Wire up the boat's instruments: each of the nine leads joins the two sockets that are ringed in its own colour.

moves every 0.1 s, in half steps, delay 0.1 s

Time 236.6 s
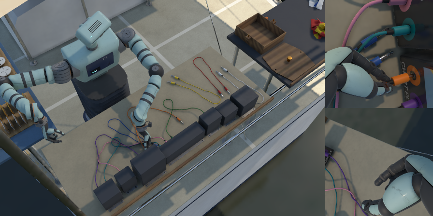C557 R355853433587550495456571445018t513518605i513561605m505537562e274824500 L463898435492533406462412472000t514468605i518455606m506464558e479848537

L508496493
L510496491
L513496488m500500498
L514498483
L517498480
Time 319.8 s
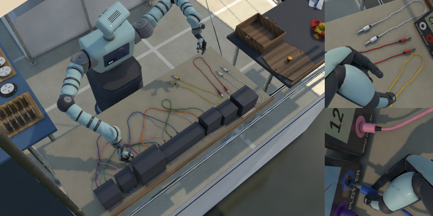C557 R445899419586546477448576461004t514527604i513549605m505537556e361832472 L547853577481550415435429473018t513482604i513439605m505464563e506823674

R490488488511474509500i502489496m500500498
R493488490511476509500
R498490488508482506500m500500498
R504494486505490503500
R509496487t501511497i502488496
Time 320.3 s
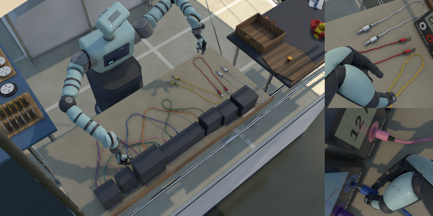C557 R443897416585553499451577459003t513527604i513549605m506537554e363833472 L547853577481550415435429473018t513482604i513439605m505464563e506823674

R510496486t503514495i503485494
R507496489498500499500t504516494i503483493
R504498499t502510496i502488494
Rt500506498i500492497m500500501
Rt499501500i499497499m500500502
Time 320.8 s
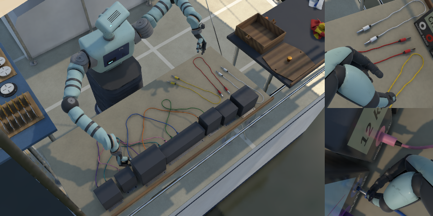C557 R444897413585553500452577458000t514533602i515544604m506537553e366835472 L546853577481550415435429473018t513482604i513439605m505464563e506823674

Rt499499501i499499500
Rt500496501i500503500m500499503
Rt499490501i499510501m500498504
Rt499487501i499515501m500498504
Rt499488501i498515501m500500505
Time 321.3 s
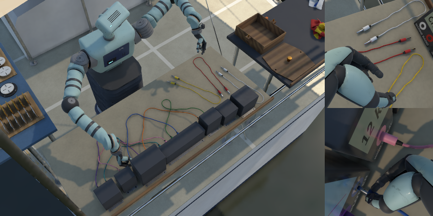C557 R445897413585553500452577458003t513527604i514550604m506536558e366835472 L547853577481550415435429473018t513482604i513439605m505464563e506823674

Rt500493501i499509501
R496496501500500500500i500503500m500501503
hold
R494496502500502500500
R483494512494512495500
